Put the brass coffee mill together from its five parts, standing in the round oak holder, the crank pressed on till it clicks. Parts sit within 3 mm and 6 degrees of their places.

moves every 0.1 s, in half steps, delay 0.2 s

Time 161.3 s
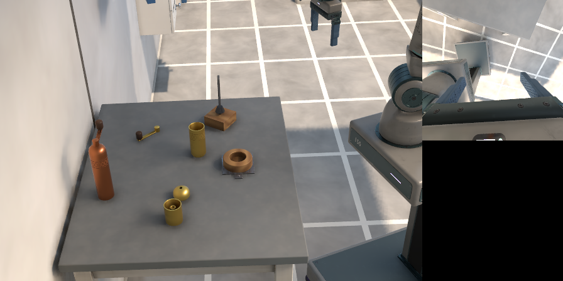C536 R574717684501600500463501593110e643638634

hold
B503500495
B512500481
B525499461
B535498444
R496500501 B541497434
R500500502 B543497433
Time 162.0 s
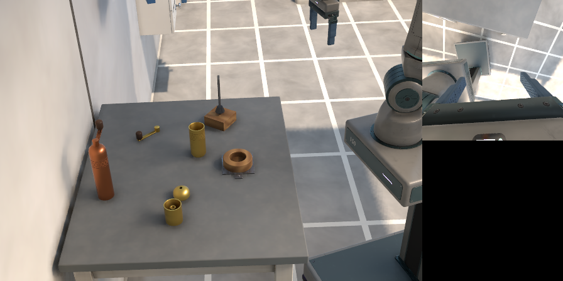C536 R571717687500600500472500596110e635638631

B541498438
B533498451
B522499466
B510500485
R502500499
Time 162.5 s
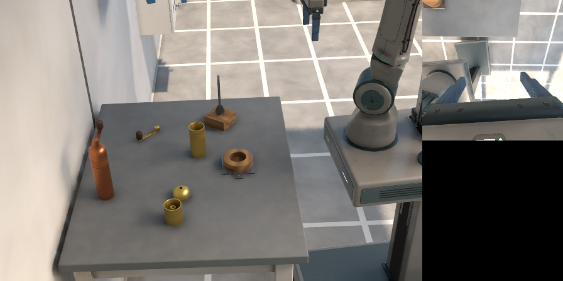C536 R564718696501600499492501600110e616638628

hold
hold
hold
hold
hold
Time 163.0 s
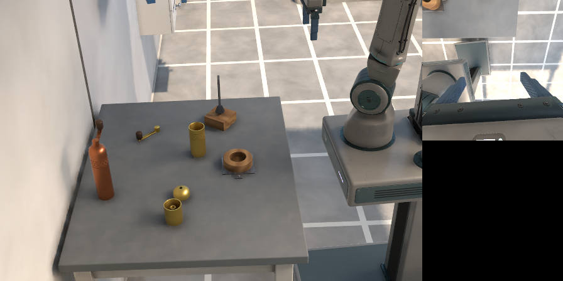C536 R564718696500600499492501600110e616638628

R483508479500498500466
R463518457500496500500
R443526434500494500500
R434530423500494500500
R430534416500494500500
R431534416500494500500
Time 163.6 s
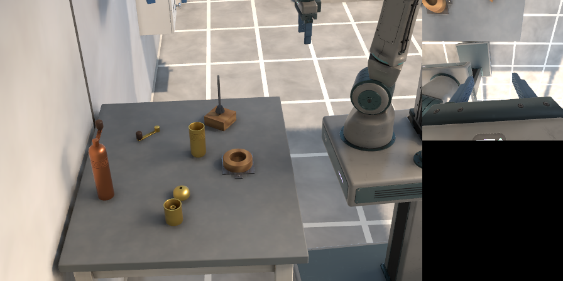C536 R556721686501600500489500599076e616638627

R430532416498494501500
R430532416499494503500
R430534416499492503500
R430534416500492500500
R428532417500492500500
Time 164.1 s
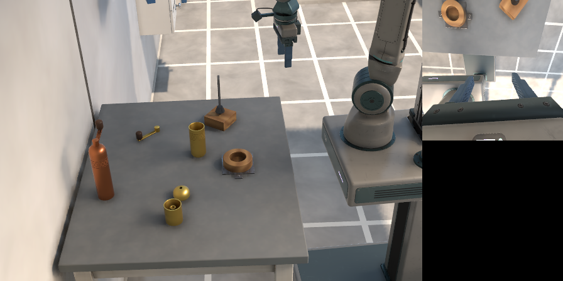C536 R538730665501600500484500599076e610637629

R427532415498494501500
R431532414499494503500
R430534416499494503500
R430534416498494501500
R430534416498494501500
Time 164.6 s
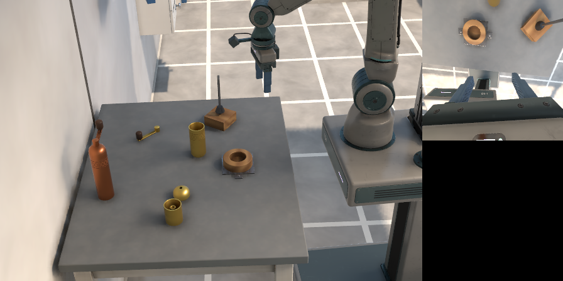C536 R521739644501600500478500598076e595637630

R430532416501492502500
R430532416501492502500
R430532416498494501500
R430534418498494501500
R430534418500494500500
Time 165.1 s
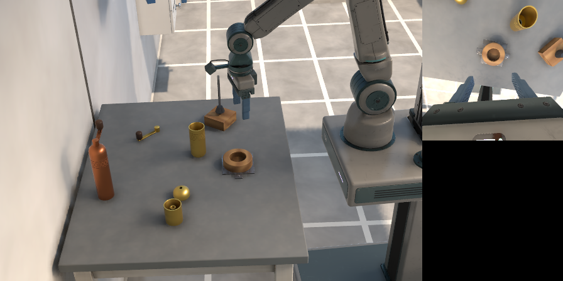C536 R503747622501600500472500596076e574641627

R430532416501492502500
R430532416
R432532417499494503500
R432534417498492501500
R430534416500492500500
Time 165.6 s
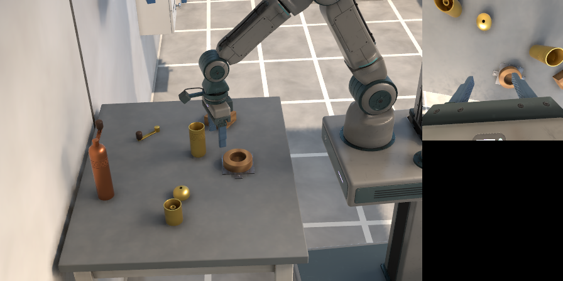C536 R485756601501600500467500595076e554650619

R430532416500494500500
R432532417501494502500
R433532419499494503500
R434532421499494503500
R446526436498494501500
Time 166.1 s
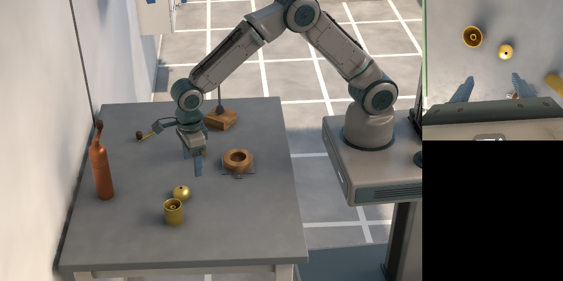C536 R467764580501600501461500592076e537665608

R462518453
R480508476
hold
hold
hold
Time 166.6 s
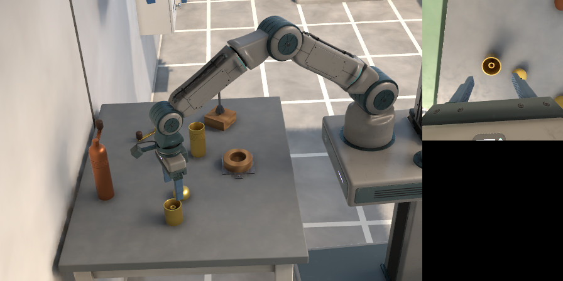C536 R457769568501600500459500591076e530675602

hold
R497520499
R497540497
R494556496
R493558494
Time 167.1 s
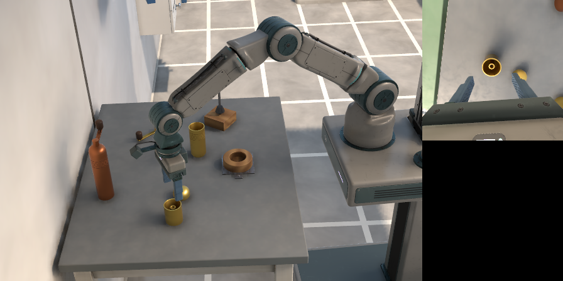C536 R457772568500600500459500591076e528677602

R497558497
R497554499
R498542501
R500530500
R500516500
